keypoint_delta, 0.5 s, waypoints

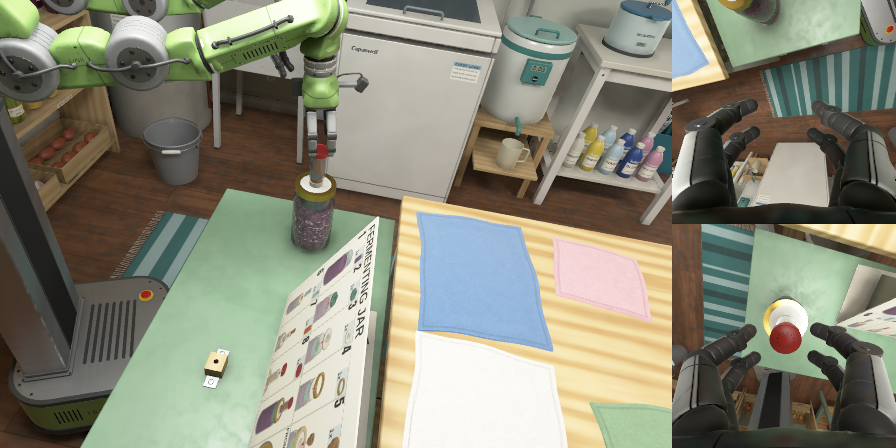R 25 518 836, 9 100 2, 9 1 -100, 59, tips 19 -38 146, 18 37 146, -18 37 146, -18 -37 146. L -30 474 1064, 24 97 -6, -89 24 40, 60, tips 18 38 147, 18 -37 146, -18 -37 146, -18 37 146. Base. Camera 802, 7 66 74, 99 -11 0

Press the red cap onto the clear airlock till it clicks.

R449485518555479528570487522t500499500i500501500m500501500r500499500 L499500500498501501506499498i500500501m500500501r500500501 B500500500
